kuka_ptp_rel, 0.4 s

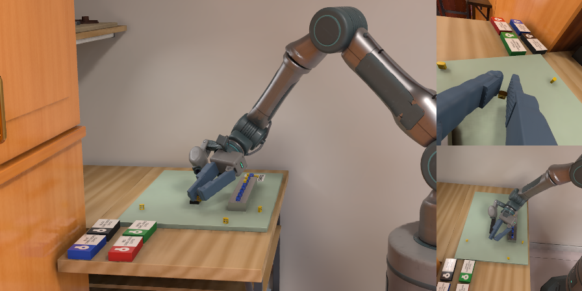R joints 13 42 100 72 67 41, 634 81 55, 21 85 -49, 97 -24 1, 12. Torso joints 47. Base. Camera -193 1583 536, 44 -87 -21, -89 -45 -1

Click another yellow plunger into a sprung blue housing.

PTP_REL {A1 6.59, A2 -9.06, A3 19.75, A4 26.02, A5 -8.60, A6 -15.52}
GRIP(8.8)
